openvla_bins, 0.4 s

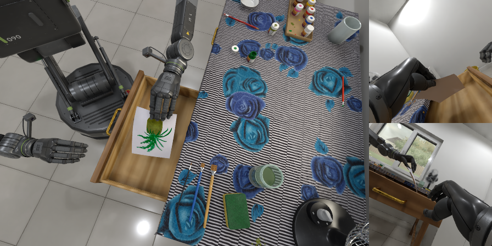R -357 85 619, 82 17 54, 57 -11 -82, 32, tips 15 23 125, 21 70 125, 4 70 125, -12 71 122, -28 73 109. L -93 -23 553, -26 89 38, 13 -35 93, 0, tips 15 -39 126, 21 -50 125, 4 -49 126, -12 -47 122, -28 -49 110. Camera 1340, 7 -31 -95

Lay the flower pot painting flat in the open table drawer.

128 128 128 128 128 128 85 128 128 128 128 128 128 128 128 128 128 128 128 128 128 128 126 139 172 145 132 128 0 128 128 128 128 128 128 128 128 128 128 128 128 128 128 128
